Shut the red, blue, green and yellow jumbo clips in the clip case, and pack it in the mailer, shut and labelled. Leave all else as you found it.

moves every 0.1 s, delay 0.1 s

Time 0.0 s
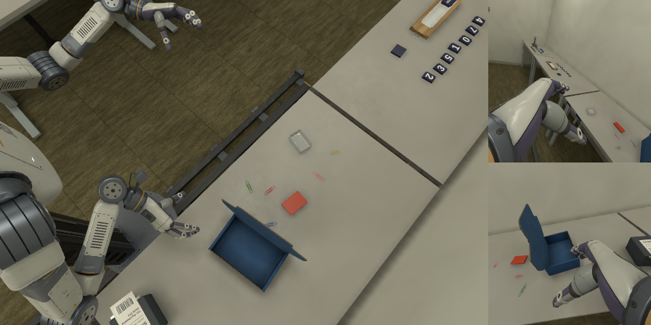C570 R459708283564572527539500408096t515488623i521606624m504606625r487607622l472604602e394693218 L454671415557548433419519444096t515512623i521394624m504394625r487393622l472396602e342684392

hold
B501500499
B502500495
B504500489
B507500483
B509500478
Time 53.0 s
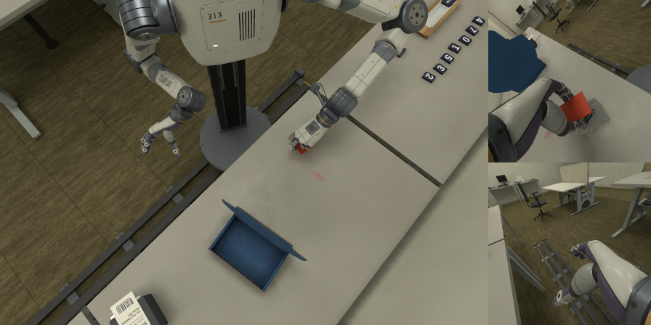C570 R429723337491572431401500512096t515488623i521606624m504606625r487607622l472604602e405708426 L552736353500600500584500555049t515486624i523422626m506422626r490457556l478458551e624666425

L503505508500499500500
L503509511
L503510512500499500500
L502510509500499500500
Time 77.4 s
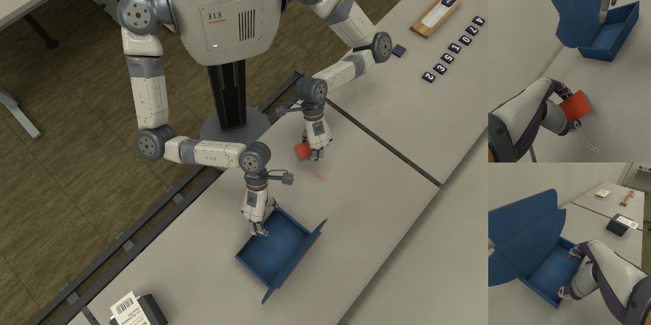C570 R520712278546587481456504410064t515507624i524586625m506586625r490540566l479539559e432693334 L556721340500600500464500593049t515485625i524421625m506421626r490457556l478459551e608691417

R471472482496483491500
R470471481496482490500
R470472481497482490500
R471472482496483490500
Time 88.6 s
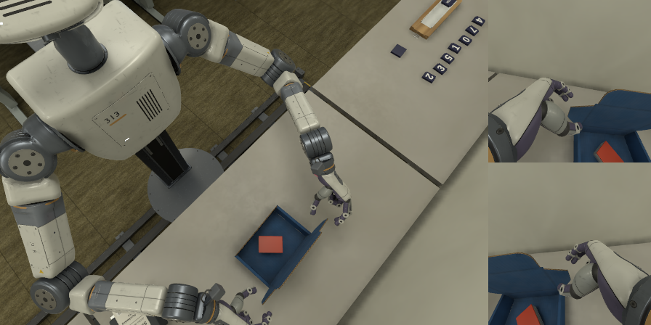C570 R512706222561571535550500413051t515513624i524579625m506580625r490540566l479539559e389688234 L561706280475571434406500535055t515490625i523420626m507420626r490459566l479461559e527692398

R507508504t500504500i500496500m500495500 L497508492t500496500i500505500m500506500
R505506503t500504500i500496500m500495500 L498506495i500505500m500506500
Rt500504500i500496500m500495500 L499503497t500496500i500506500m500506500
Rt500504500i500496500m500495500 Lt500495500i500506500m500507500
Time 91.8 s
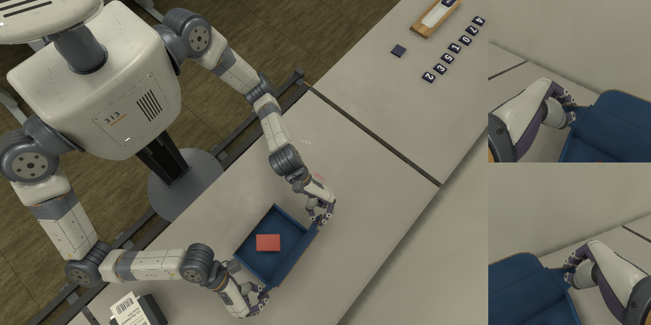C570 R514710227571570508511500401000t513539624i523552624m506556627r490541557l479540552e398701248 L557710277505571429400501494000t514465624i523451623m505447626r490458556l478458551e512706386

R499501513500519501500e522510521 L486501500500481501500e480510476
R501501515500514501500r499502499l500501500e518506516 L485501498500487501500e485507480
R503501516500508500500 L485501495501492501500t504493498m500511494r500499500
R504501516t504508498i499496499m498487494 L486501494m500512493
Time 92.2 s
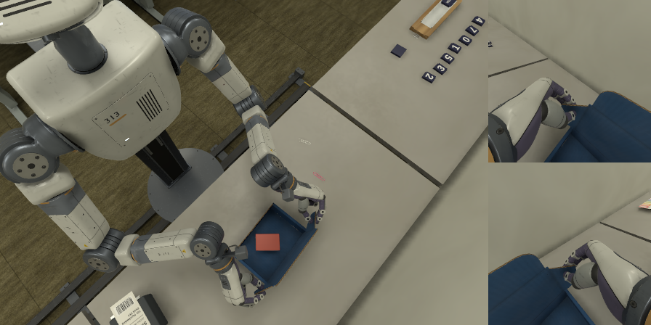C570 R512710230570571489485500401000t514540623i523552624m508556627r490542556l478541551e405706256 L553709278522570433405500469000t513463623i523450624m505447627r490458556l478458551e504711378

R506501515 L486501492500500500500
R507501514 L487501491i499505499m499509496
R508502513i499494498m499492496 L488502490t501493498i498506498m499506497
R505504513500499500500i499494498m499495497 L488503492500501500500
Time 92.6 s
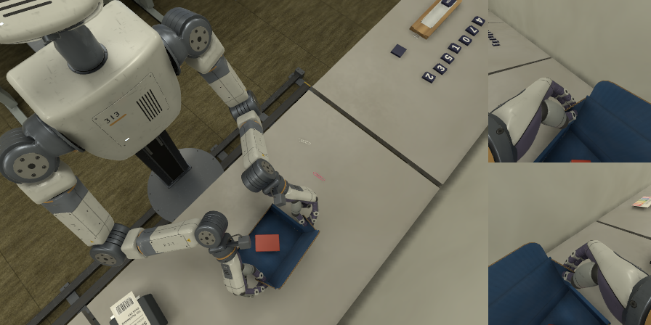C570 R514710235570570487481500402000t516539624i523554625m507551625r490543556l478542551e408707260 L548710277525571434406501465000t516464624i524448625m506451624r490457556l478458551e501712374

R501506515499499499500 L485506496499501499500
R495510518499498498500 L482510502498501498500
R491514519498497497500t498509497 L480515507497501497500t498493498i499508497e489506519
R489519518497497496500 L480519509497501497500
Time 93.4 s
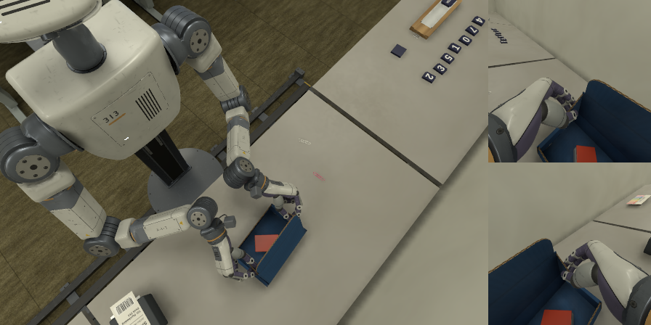C570 R506716245575563480479494402001t519539624i524559626m506552625r490543556l478542551e398712265 L538716282534563430408506461002t517464624i524445626m506450625r490457556l478458551e492716384

R494526511497499497500 L489526505497498498500
R494523508498500497500i498489496m500497499 L491524505497498498500
R495521505498500497500e489501504 L495522504497497498500e492501508
R496516502499500498500 L498517503498497499500
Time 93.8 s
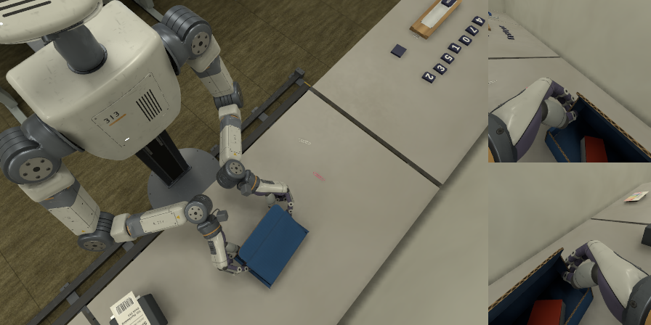C570 R502725248578558476477491403001t517539624i524558626m506551624r490543556l478542551e391714270 L534724286540558429411508456001t516465624i524447625m507451625r490457556l478458551e486717389

R498511500 L500512502499498500500i497509496m499504498
Rt499510497i497489496m500498500 L500507501
R501503501
L500503500501501500500
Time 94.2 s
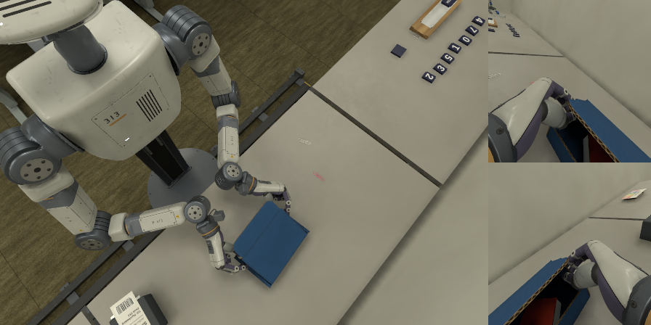C570 R501729248579556475476491403000t515538625i524555625m506551625r490543556l478542551e388714270 L534728287544555429413508452000t516465624i523449624m506452625r490457556l478458551e484718390

hold
hold
R501501501500501500500t500505499i499496499m500499500
R501501501500503500500t500499500i500501500m500501500
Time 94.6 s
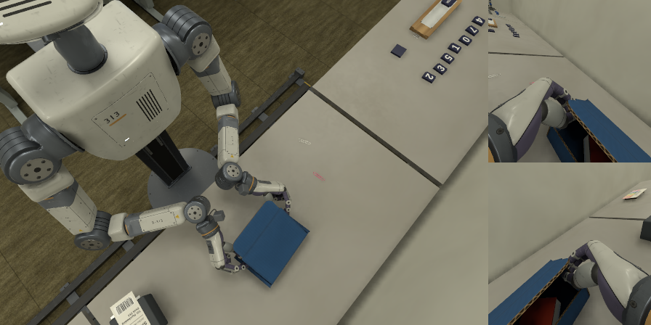C570 R501729248579556475476491403000t515538625i523555625m506551625r490543556l478542551e388714270 L534729287544555429413508452000t516465624i522449624m506452625r490457556l478458551e484718390

R501501501501503500500t500498500i500502500m500503500
R501501501501503500500t500496500i500504500m500504500
R497500502t500489500i500511500m500515500r500498502l500499502 Lt499491497i499507497m500502499
R492498505t500486500i500518500m500519500r500499504l500499503
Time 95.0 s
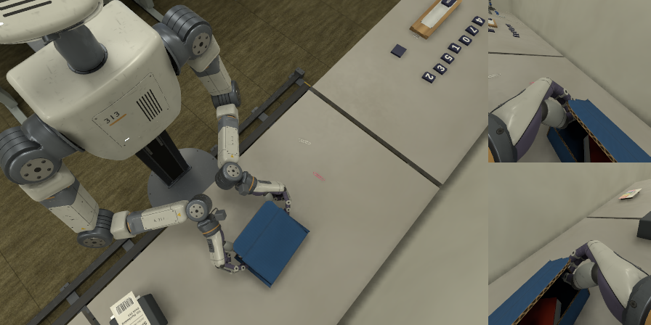C570 R501729248578556472472492404005t515536625i523558626m506554625r490543556l478542551e390715272 L534729287544555429412508452000t516465624i522449624m506452624r490457556l478458551e484718390

R485495508i500511500m500514500r500498507l501498505
R480494510l501499503
R475493504500498501500r500500504l501498503e476496494
R471491492499496504500r500500502l501499503e470491482
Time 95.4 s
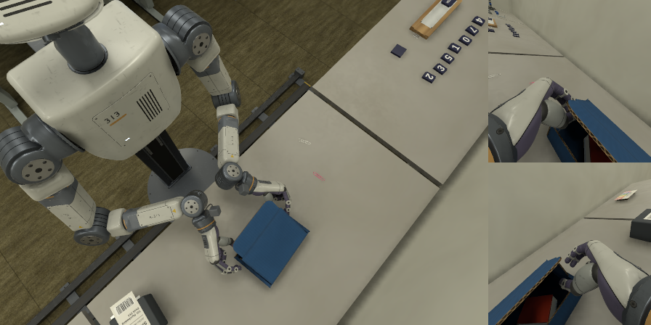C570 R494727251578556472472492404035t515522625i523572626m506572626r490541563l478540556e382715272 L534729287544555429412508452000t516465624i523449624m506452624r490457556l478458551e484718390

R473489479499493507500r500500502e470485471
R480486470499490510500r500500502e473479465
R492482471499487511500l500500501e485477462 L500502499
R503479477498486513500r500499501l500500501e498479464
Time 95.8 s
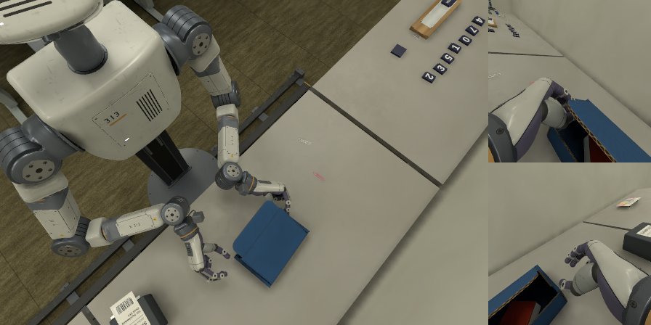C570 R485723245575562478481488402035t515521625i523572626m506572626r490541565l479539559e374710263 L534729287544555429412508452000t516465624i523449624m506452624r490457556l478458551e484718390

R512477484498486514500e511481466 Lt498491497m500501499
R517475486498486514500
R520475487499485514500
R520475488499485514500
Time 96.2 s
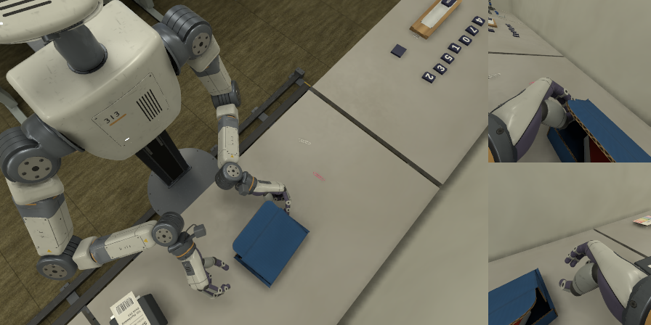C570 R488715237565575490504484401035t515521625i523572626m506572626r490540566l479539559e376701249 L534729287544555429412508452000t516465624i523449624m506452624r490457556l478458551e484718390

R517478489499487512500
R514483491499490509500
R508490494499494506500
R504495498
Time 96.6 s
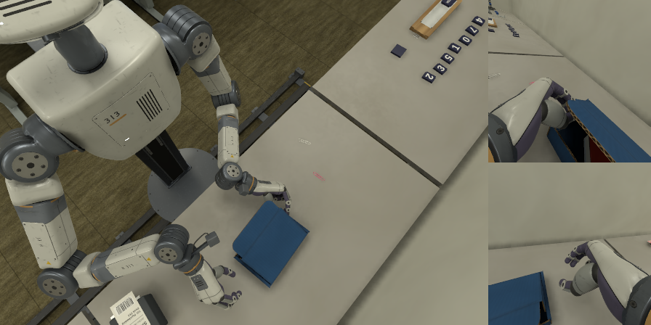C570 R495706233553585500524485404035t515521625i523572626m506572626r490540566l479539559e385694240 L534729287544555429412508452000t516465624i523449624m506452624r490457556l478458551e484718390

hold
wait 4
R501501500
hold
hold
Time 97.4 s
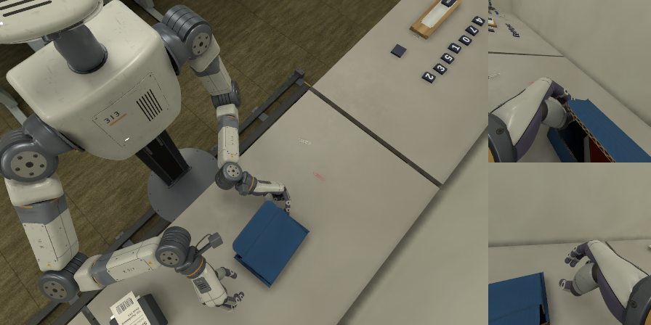C570 R496705233551586500527485405035t515521625i523572626m506572626r490540566l479539559e387693239 L534729287544555429412508452000t516465624i523449624m506452624r490457556l478458551e484718390

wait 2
Rt500496500i500506501m500503500r500500501
Rt500485501i500517502m500512501r500499515l501498506
Rt500474500i499527500m499524501r499510540l501502529
Rt500472498i498525497m498528500r497548552l497528546
Rt500481497i498516496m498521498r498562537l491557537
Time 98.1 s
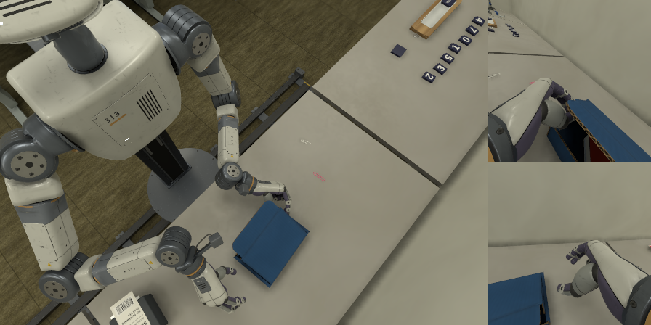C570 R496705233551586500526485405066t515507626i523590628m506585627r490539586l480536571e387693239 L534729287544555429412508452000t516465624i523449624m506452624r490457556l478458551e484718390

Ri499507498l492560511 Lt497491497m500501500
Rr500524499l498534496
Rr500511498l500514494
R502500501500499501500l501505497
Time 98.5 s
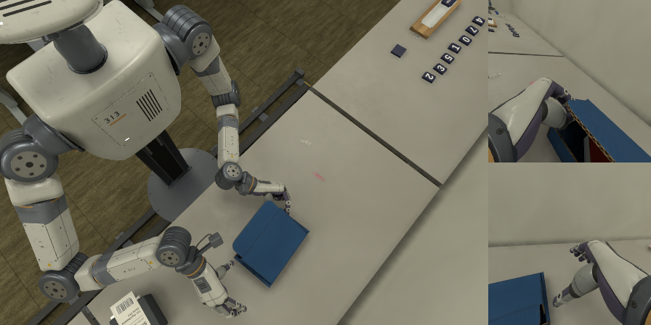C570 R496705233551586500526485405096t515488623i521606624m504606625r488603622l472600604e387693239 L534729287544555429412508452000t515465624i523449624m506452625r490457556l478458551e484718390

R507497505500496503500
R514494511499493506500
R521490517499490509500e532491493
R525488522499488512500e540488493
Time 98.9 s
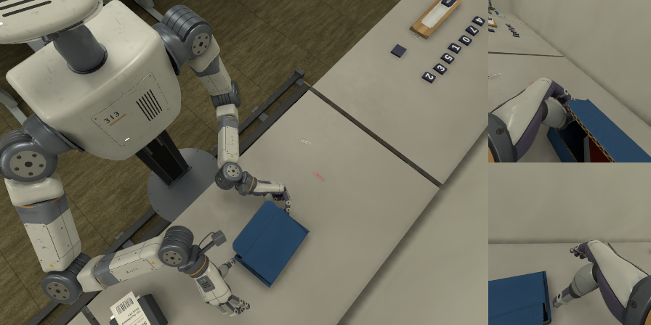C570 R498704235547588502532485406096t515488623i521606624m504606625r487607622l473602604e391693238 L534729287544555429412508452000t515465624i523449624m506452625r490457556l478458551e484718390

R527487523498487513500e544486495
R527488523498487512500e544485498
R527490524499487512500
R528492526499487513500
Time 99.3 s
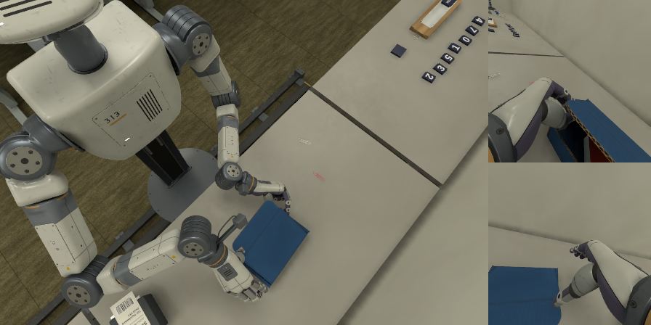C570 R508700244531595507550490414096t515488623i521606624m504606625r487607622l473601604e407687236 L534729287544555429412508452000t515465624i523449624m506452625r490457556l478458551e484718390

R530498531499487513500
R532502536498487512500
R532507540498487512500
R531509540498488511500e542487520
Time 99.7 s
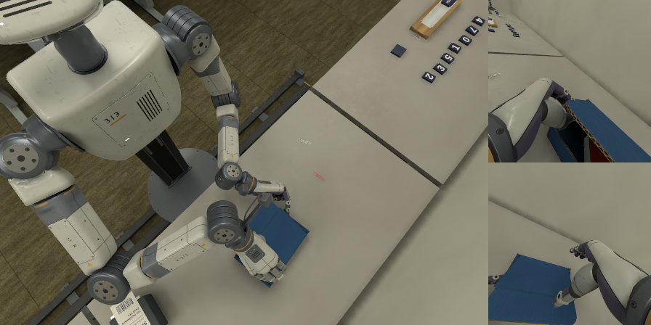C570 R519698257512599509566499424096t515488623i521606624m504606625r487607622l473601604e426682240 L534729287544555429412508452000t515465624i523449624m506452625r490457556l478458551e484718390

R531511541499488512500
R527511537499489511500
R515511526500492507500
R504511514
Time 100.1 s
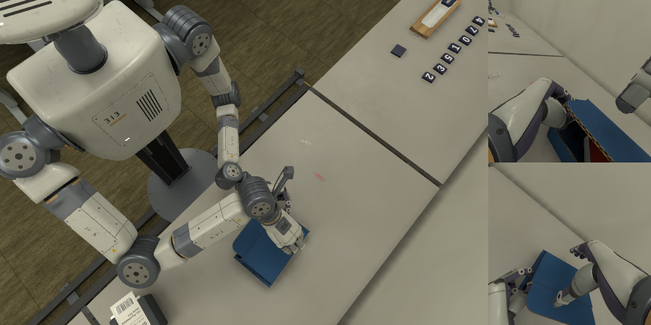C570 R530702273494600507577509436096t515488623i521606624m504606625r487607622l473601604e443677250 L534729287544555429412508452000t515465624i523449624m506452625r490457556l478458551e484718390

R497509504
R496507502
hold
hold
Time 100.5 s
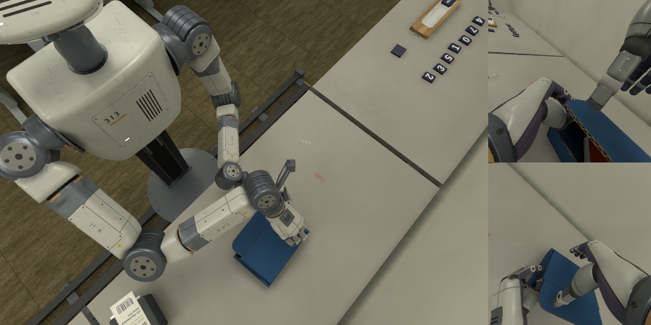C570 R530706277492599507578511439096t515488623i521606624m504606625r487607622l473601604e444678252 L534729287544555429412508452000t515465624i523449624m506452625r490457556l478458551e484718390

hold
R500501500 Lt498492498
R498504501500501500500 Lt499496499i499503499m500501500
R496508502500502500500 Lt500501500i500499500m500499500
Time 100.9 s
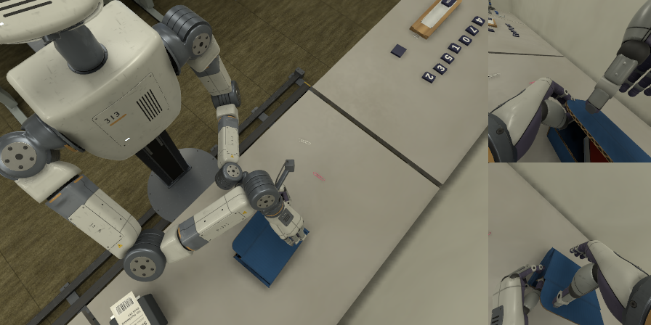C570 R530707277492599507578511439096t515488623i521606624m504606625r487607622l473601604e443679252 L534729287544555429412508452000t515465624i523449624m506452625r490457556l478458551e484718390

R496509502 Lt500502500i500498500m500497500
R497507502 L499501500t500504500i500496500m500495500
R498504502 L496499504t500511500i501487501m500482501r500501502l500501502
R498503502 L492496510t500522500i501474501m500476500r500501504l500501503
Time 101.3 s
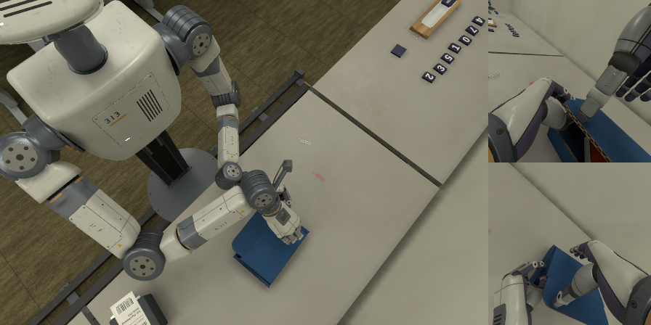C570 R529709278492599507577511437096t515487623i521606624m504606625r487607622l473601604e442681253 L533729287543556429412508453008t515469624i523445624m506447625r490457556l478458551e484718390

R499503501 L488494515t500518500i500476501m500475500l501503504
R499502501 L487493519t500510500i500485500m500484500r500501506l501501505
L492495523501504498500r500501505
R500502501t501501500 L500497525502508496500r500501505l500500503e514488537
